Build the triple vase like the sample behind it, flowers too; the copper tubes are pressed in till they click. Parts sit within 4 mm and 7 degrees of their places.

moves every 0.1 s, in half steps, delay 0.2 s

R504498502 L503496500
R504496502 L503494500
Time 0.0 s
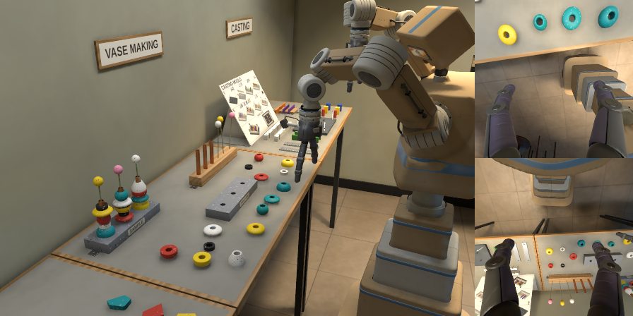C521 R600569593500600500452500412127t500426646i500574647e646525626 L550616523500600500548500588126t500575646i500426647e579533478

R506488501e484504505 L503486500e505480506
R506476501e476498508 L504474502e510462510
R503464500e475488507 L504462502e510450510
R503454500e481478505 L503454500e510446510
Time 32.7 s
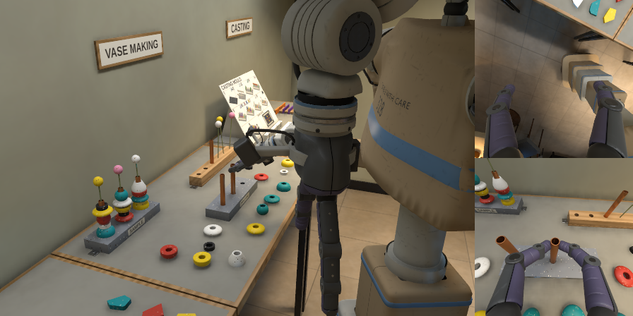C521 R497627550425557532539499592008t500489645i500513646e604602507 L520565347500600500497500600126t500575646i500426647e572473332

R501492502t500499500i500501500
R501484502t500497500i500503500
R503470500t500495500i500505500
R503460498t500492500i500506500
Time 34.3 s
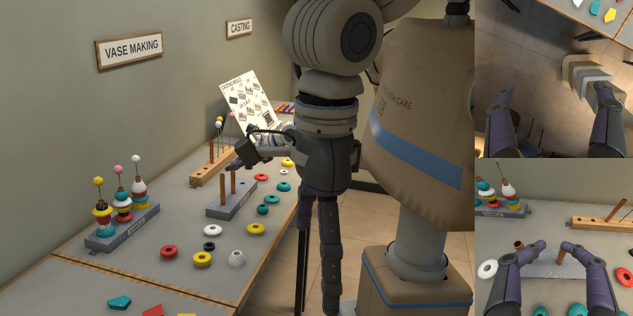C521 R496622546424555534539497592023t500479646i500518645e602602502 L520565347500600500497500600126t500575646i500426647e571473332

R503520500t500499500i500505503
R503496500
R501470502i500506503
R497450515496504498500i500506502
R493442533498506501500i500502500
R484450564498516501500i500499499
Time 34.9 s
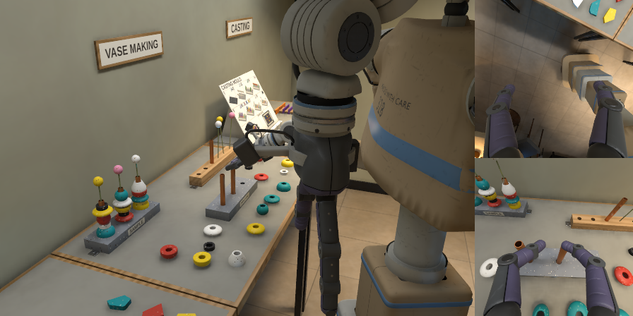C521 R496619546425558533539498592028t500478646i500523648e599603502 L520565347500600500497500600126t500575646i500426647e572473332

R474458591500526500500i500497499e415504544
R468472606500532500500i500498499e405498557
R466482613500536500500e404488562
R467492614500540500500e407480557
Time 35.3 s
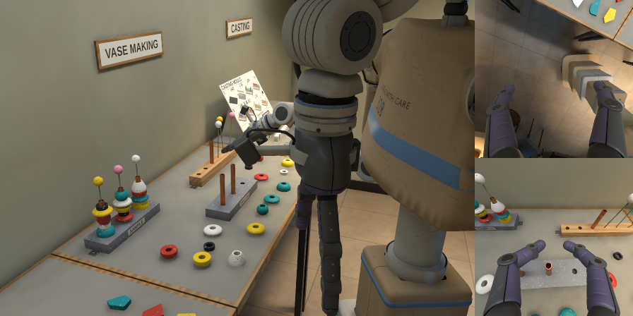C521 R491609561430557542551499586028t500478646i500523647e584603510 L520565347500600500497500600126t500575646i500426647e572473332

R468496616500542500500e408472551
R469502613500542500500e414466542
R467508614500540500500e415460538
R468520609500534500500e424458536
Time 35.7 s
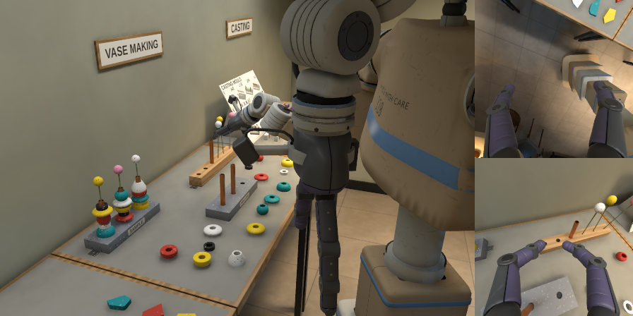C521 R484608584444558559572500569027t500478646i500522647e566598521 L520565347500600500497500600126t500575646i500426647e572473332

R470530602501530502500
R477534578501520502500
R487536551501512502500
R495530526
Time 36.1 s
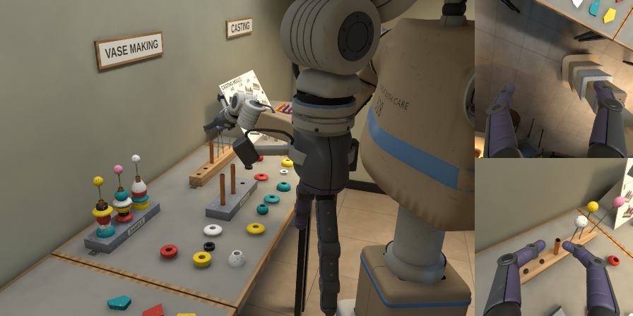C521 R478613606459558571586500551027t500478646i500522647e552590528 L520565347500600500497500600126t500575646i500426647e572473332

R500524510
R501516502
R502510499
R502504499
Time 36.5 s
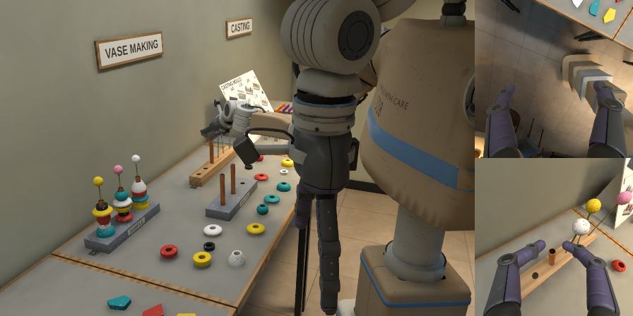C521 R477620612461557572588500548027t500478646i500522647e551589529 L520565347500600500497500600126t500575646i500426647e572473332

R503500500
hold
hold
hold
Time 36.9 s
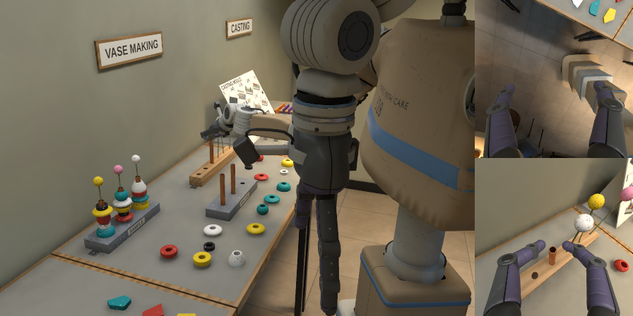C521 R477621612461557572588500548027t500478646i500522647e551589529 L520565347500600500497500600126t500575646i500426647e572473332

hold
R503496498
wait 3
R502516496
R501532494
R501534494
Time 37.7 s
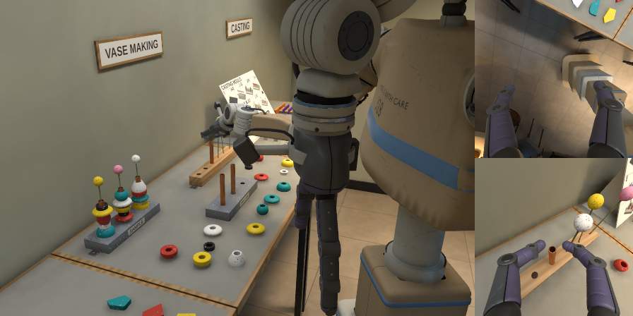C521 R477622611461557572588500548027t500478646i500522647e551589529 L520565347500600500497500600126t500575646i500426647e572473332

R500522497
hold
R503500500
hold
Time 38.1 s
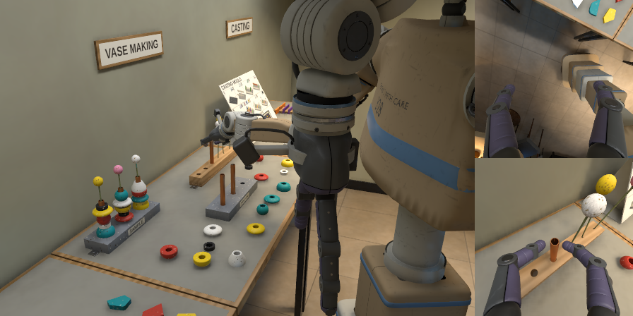C521 R476628611461557572588500548027t500478646i500522647e551589528 L520565347500600500497500600126t500575646i500426647e572473332

R504498499
Rt500505500i500495500
hold
Rt500505500i500495500
Rt500505500i500495500
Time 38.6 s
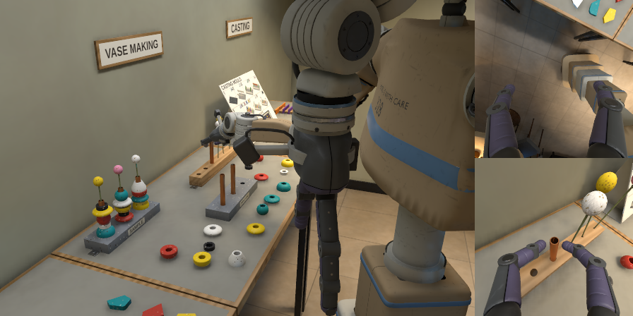C521 R477628611461557572588500548021t500482646i500519647e551589528 L520565347500600500497500600126t500575646i500426647e572473332

Rt500505500i500495500
Rt500505500i500495500
Rt500501500i500498500
Rt500509496i500484493
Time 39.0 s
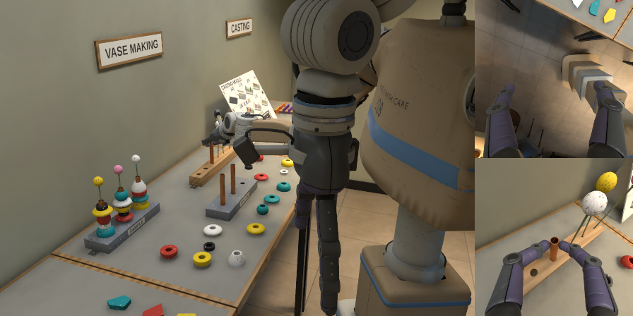C521 R477628611461557572588500548012t500486646i500515647e551589528 L520565347500600500497500600126t500575646i500426647e572473332

Rt500519490i500471484
Rt500525485i500463476
R503492500i500465478
R503472500t500524487i500464478
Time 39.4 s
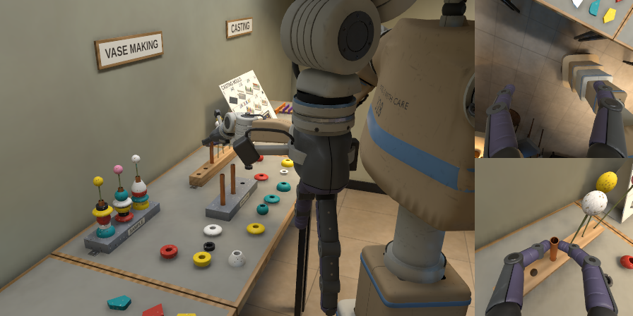C521 R477628611461557572588500548008t500488645i500513646e551589528 L520565347500600500497500600126t500575646i500426647e572473332

R502450499t500517491i500473484
R507434492500498500500t500512494i500480489
R515428481500496500500t500508497i500486493e511506501
R534434456500488500500t500510495i500483491
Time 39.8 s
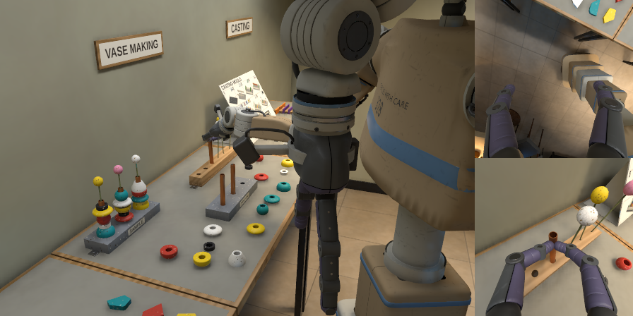C521 R477620610460557572587500549000t500492643i500507644e551589528 L520565347500600500497500600126t500575646i500426647e572473332

R551446435500478500500t500513494i500479489
R561462419500470500500t500515492i500476486
R565476411500466500500t500518490i500473483
R566492408500464500500t500520488i500471480
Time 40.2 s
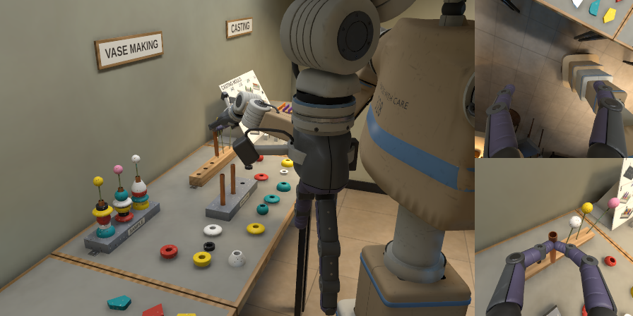C521 R485609598450557565580500560000t500492644i500507644e563597524 L520565347500600500497500600126t500575646i500426647e572473332

R565504411500466500500
R563516418500470500500
R556526426500474500500e571508412
R546534442500480500500e567502446
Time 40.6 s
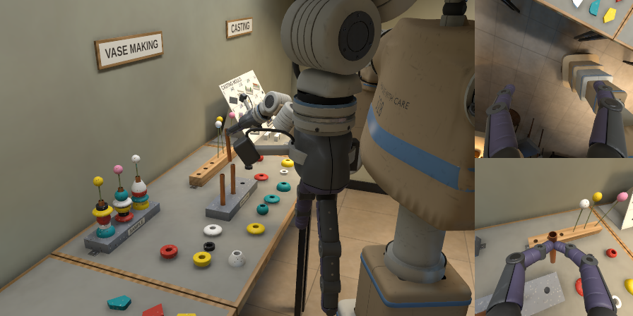C521 R497609579437557552564500577000t500492644i500507644e581603509 L520565347500600500497500600126t500575646i500426647e572473332

R531534461499488498500e559500482
R515528481e539500498
R508524491498498501500e520500497
R503516498
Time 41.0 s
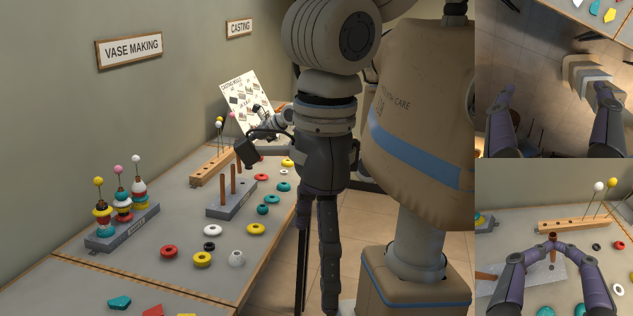C521 R504615570433558546556499583000t500492644i500507644e593603502 L520565347500600500497500600126t500575646i500426647e572473332

R503508500
R503502500
hold
hold
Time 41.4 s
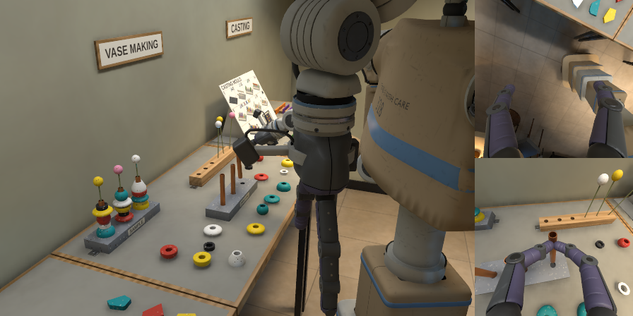C521 R504618570432557546556500583000t500492644i500507644e594603501 L520565347500600500497500600126t500575646i500426647e572473332

hold
R501498502
R504500502
R513514500499500506500e529498508
R520528497497500510500e551496513
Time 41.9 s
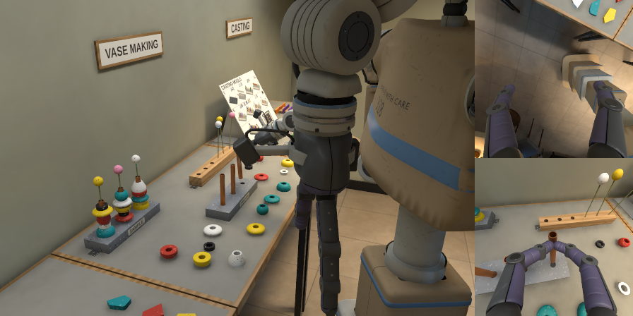C521 R504619570432557546556500583000t500492644i500507644e594603501 L520565347500600500497500600126t500575646i500426647e572473332

R519528495e543496510
R509520498
R503518500
R500522500
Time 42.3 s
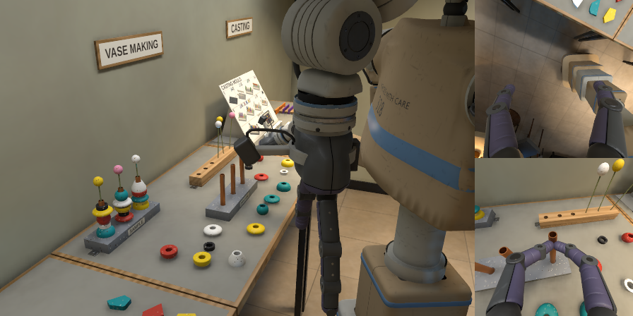C521 R507624569430555545556503583000t500492644i500507644e602602503 L520565347500600500497500600126t500575646i500426647e572473332

R503524500
R503522500
R506520501
hold
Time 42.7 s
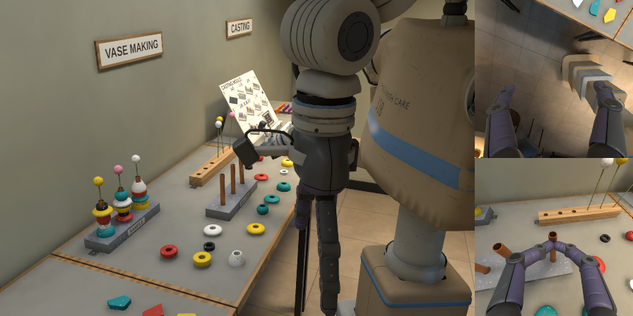C521 R507627569429554545556503583000t500492644i500507644e602602502 L520565347500600500497500600126t500575646i500426647e572473332

hold
hold
R496514505e507502515
Re524500544
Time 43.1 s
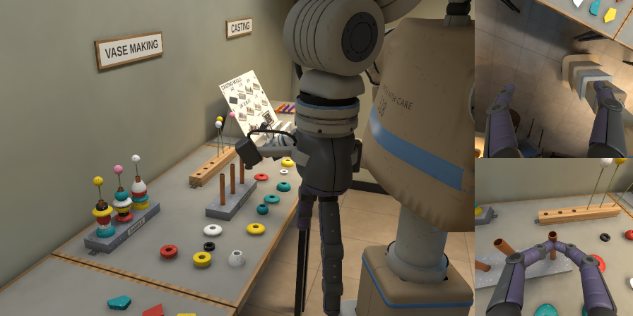C521 R508627569429553545556503583000t500492644i500507644e603602502 L520565347500600500497500600126t500575646i500426647e571473332

Re537496567
Re536492579
Re531488582
Re525484584
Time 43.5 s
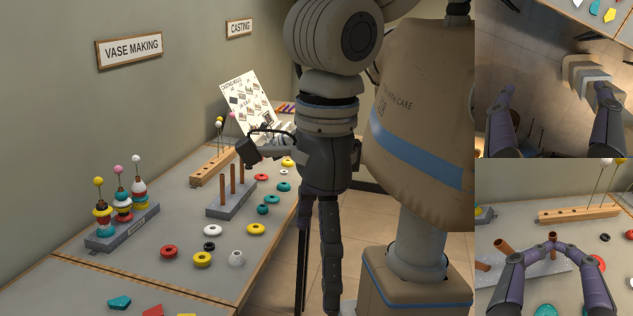C521 R508627569429554545556503583000t500492644i500507644e610601514 L521565347500600500497500600126t500575646i500426647e571473332

Rt500517490i500474483e515482572
R496510505t500501498i500493495
R496506505t500479502i500519502
R496496505t500470503i500531503
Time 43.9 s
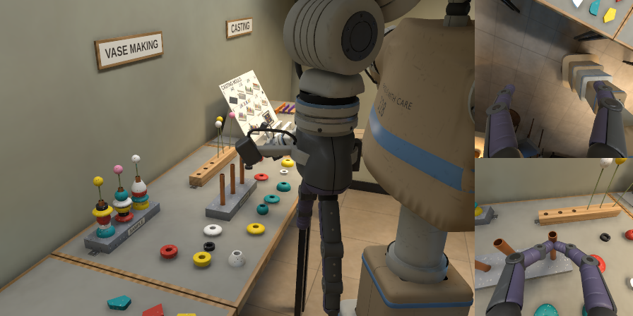C521 R508628569429554545556504583000t500491643i500506643e615598527 L520565347500600500497500600126t500575646i500426647e571473332

R500476503t500468503i500534504
R508460501t500484500i500521501
R526458500500504500500t500496500i500508500
R546468504500508500500
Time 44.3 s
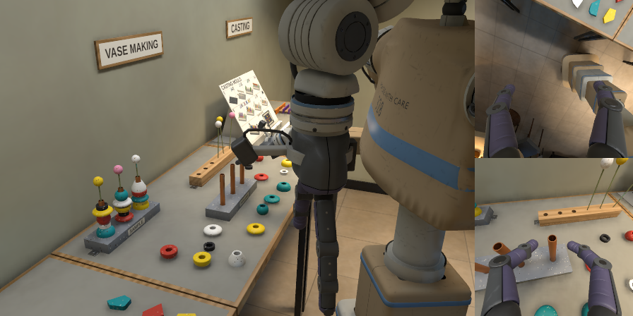C521 R507624569430555545556503583060t500460646i500536647e615598528 L520565347500600500497500600126t500575646i500426647e572473332

R569488507500514497500
R586512509500522497500e547490446
R592536507500526497500e542492427
R592554507502528496500e533492419
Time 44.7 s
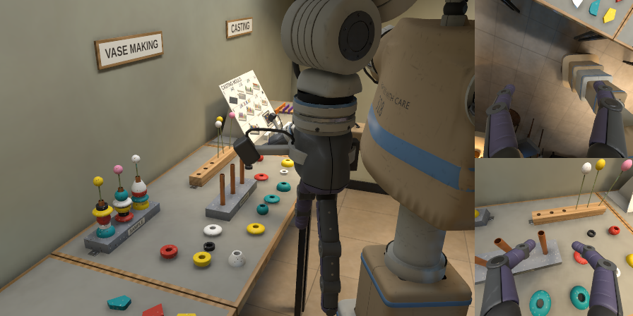C521 R522623571436556553565503576061t500461646i500538647e622596522 L520565347500600500497500600126t500575646i500426647e572473332

R583566506502528496500e520492428
R568570506500526497500e513492455
R551566503500518497500e506496475
R532554503500510497500
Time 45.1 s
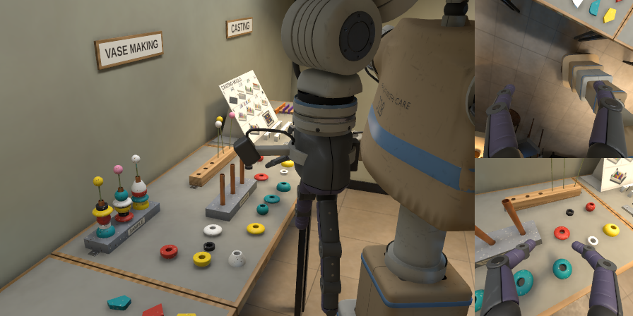C521 R538637572448557564578501563061t500461646i500538647e628594509 L520565347500600500497500600126t500575646i500426647e572473332

R520538502499506498500
R508526501
R503518500
R500512500
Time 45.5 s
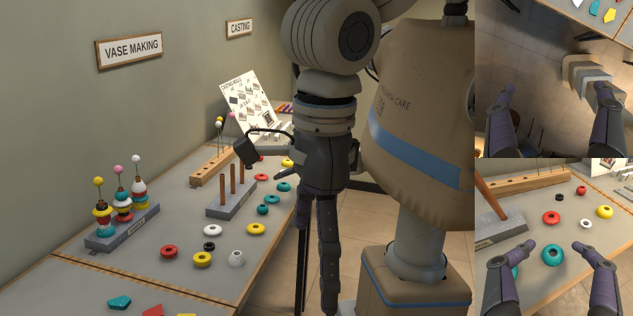C521 R542644572451558565580500560061t500461646i500538647e628594507 L520565347500600500497500600126t500575646i500426647e572473332

R503506500
hold
hold
R501498502
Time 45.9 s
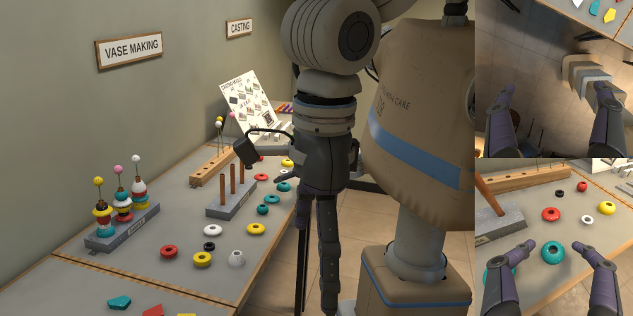C521 R542646572451558565580500560061t500461646i500538647e628594507 L520565347500600500497500600126t500575646i500426647e572473332

hold
hold
hold
R500500503
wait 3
R501520502
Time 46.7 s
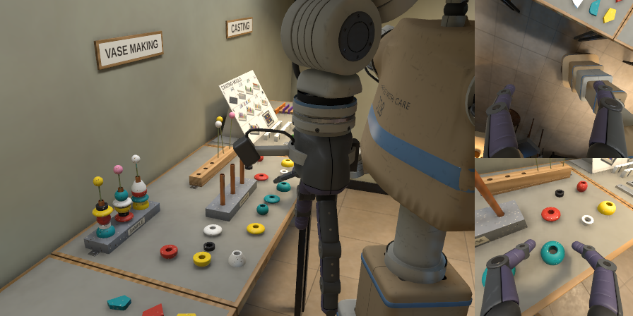C521 R541646572451558565580500560061t500461646i500538647e628594507 L520565347500600500497500600126t500575646i500426647e572473332

R498540501
R498540501
R500530500
R501516502
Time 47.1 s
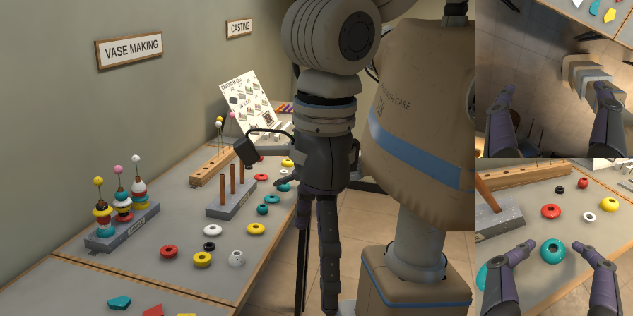C521 R541651572451558565580500560061t500461646i500538647e626595507 L520565347500600500497500600126t500575646i500426647e572473332

hold
R503502500500500500500
hold
hold
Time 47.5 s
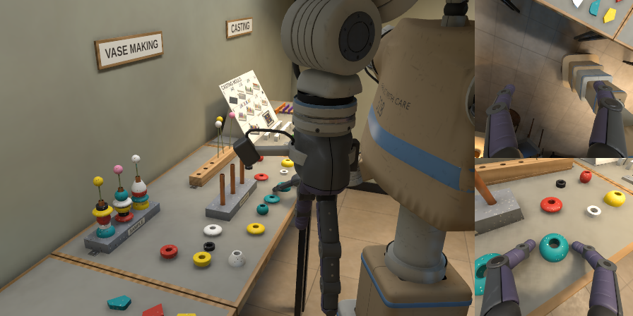C521 R541654572451557566580500560061t500461646i500538647e625596507 L520565347500600500497500600126t500575646i500426647e572473332

Rt500506500i500494500
Rt500502500i500498500
Rt500505499i500492499
Rt500508498i500487498
Ri500487498
Rt500508499i500489498
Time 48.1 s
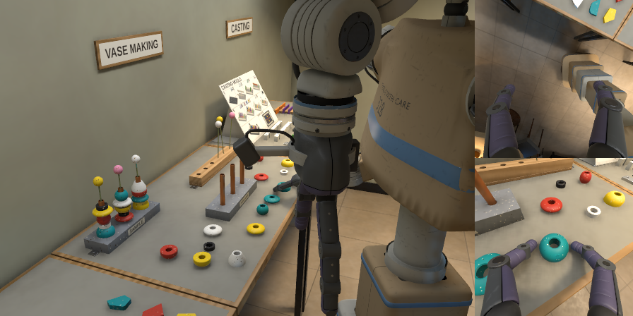C521 R541654572451557566580500560051t500466645i500533646e625596507 L520565347500600500497500600126t500575646i500426647e572473332

R503500500t500508499i500490498
hold
R503496500t500508499
R498474497500498500500i500490498
R488446491500496500500
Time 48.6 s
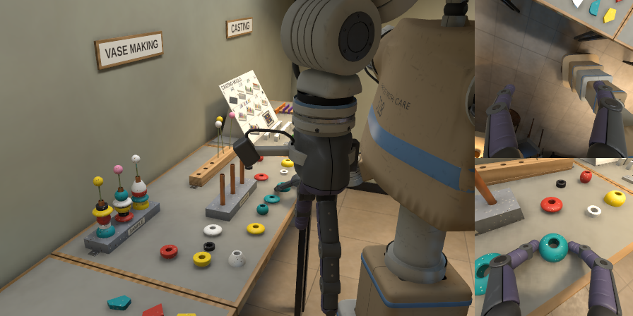C521 R541654572451557565580500560045t500469645i500530646e625596507 L520565347500600500497500600126t500575646i500426647e572473332

R473426478500488500500
R456418463500478500500e507496509
R442416454500470500500e502498519
R436422451500468500500e494504525
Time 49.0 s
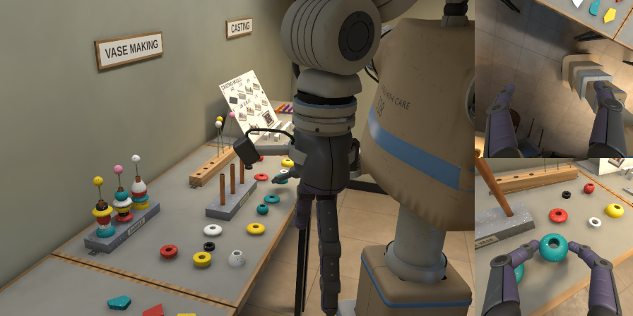C521 R535641567446558561575500566045t500469646i500530646e627594507 L520565347500600500497500600126t500575646i500426647e572473332

R431428447501464502500e487508533
R429436448501462502500e482510542
R427440445498462501500e472510552
R425442442498462501500e461510564
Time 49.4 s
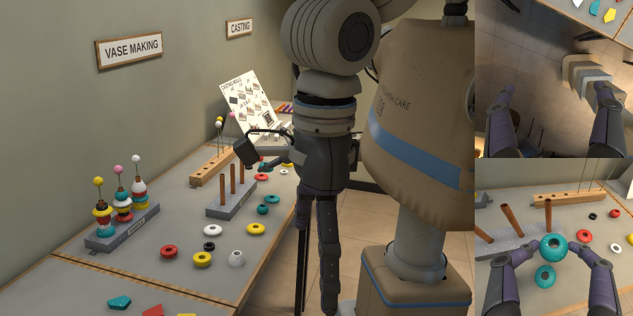C521 R520626556432557546556499583045t500469646i500530646e625596513 L520565347500600500497500600126t500575646i500426647e572473332

R421448440500464500500e450512572
R419456439500464500500e436510578
R421468440498470501500e430508562
R426482441498474501500
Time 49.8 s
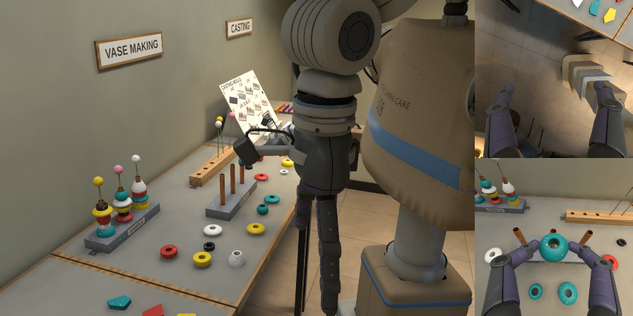C521 R503616543423558527533499595045t500469646i500530646e614598526 L520565347500600500497500600126t500575646i500426647e572473332

R441498450498482501500
R460514465
R481520479
R494518489
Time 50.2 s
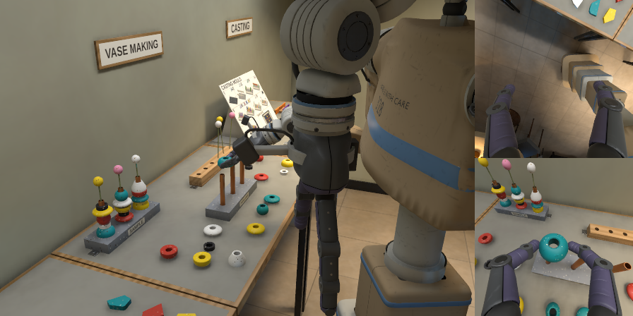C521 R490616533420558517521500598045t500469646i500530646e602600530 L520565347500600500497500600126t500575646i500426647e572473332

R500514497
R501510502
R501504502
hold
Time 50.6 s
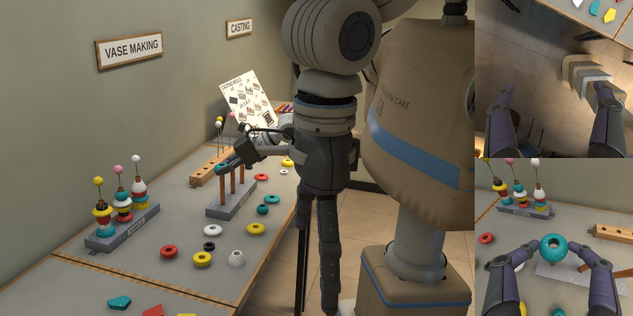C521 R489619532420557517520500598045t500469646i500530646e602601528 L520565347500600500497500600126t500575646i500426647e572473332

hold
hold
R501502502
R501508502499500498500
R502514503
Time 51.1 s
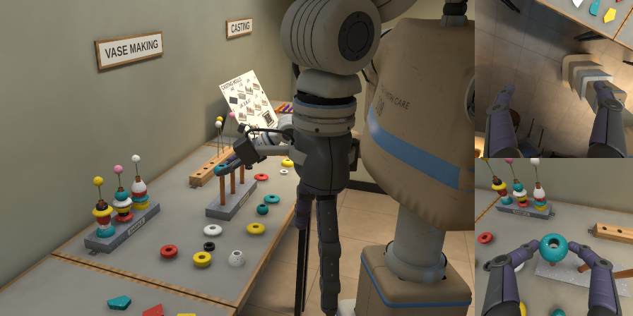C521 R489620532420557517520500598045t500469646i500530646e602601527 L520565347500600500497500600126t500575646i500426647e572473332

R503520500
R503534500
R503550500
R503564500
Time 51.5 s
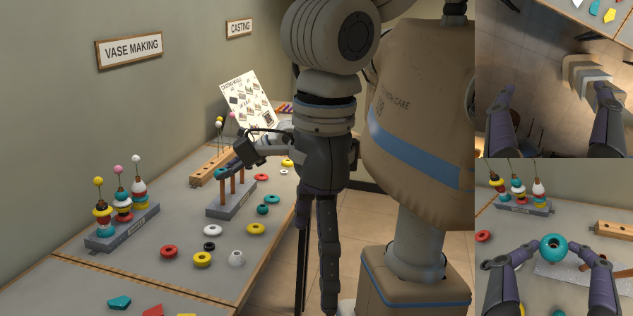C521 R489625533420558516521501598045t500469646i500530646e603601527 L520565347500600500497500600126t500575646i500426647e572473332

R503574500
R501572502e498502497
R501564502
R503544500
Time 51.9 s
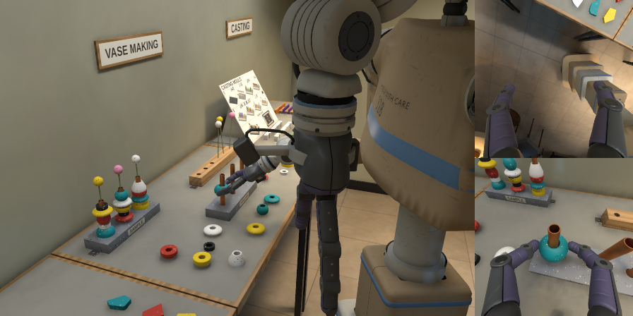C521 R489641533420558516520500598045t500469646i500530646e604601525 L520565347500600500497500600126t500575646i500426647e572473332

R503524500
R503510500
hold
hold
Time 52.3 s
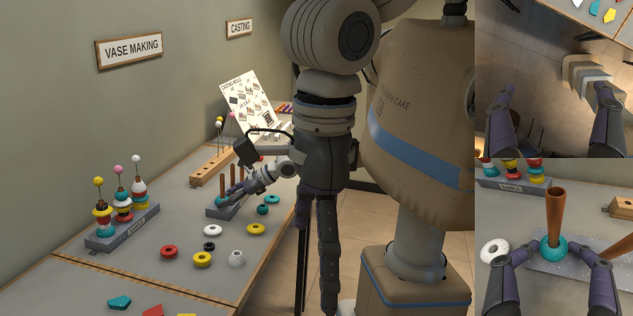C521 R489647533420558516520501598045t500469646i500530646e603602524 L520565347500600500497500600126t500575646i500426647e572473332

R501500502t500506499i500492499
Rt500502500i500497500
R501498502t500499500i500501500
R503494500t500497500i500503500
